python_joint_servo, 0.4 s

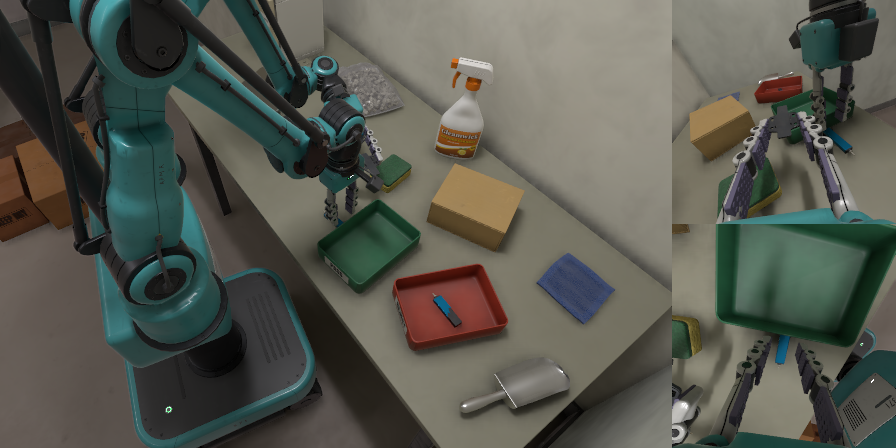R joints -15 19 148 0 90 88, 405 -75 811, 0 0 -100, -95 -30 0, 38. L joints 8 48 160 75 98 88, 499 -2 869, -1 -96 -26, -100 1 0, 40. Torso joints 63. Camera 160 -622 1583, 23 54 -81, 92 -40 -1
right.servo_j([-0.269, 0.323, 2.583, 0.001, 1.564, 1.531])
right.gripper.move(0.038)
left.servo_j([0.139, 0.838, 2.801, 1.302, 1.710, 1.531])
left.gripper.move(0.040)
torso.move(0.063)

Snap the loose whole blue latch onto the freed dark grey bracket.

right.servo_j([-0.268, 0.338, 2.602, 0.001, 1.566, 1.504])
left.servo_j([0.139, 0.838, 2.801, 1.303, 1.711, 1.531])
left.gripper.move(0.030)
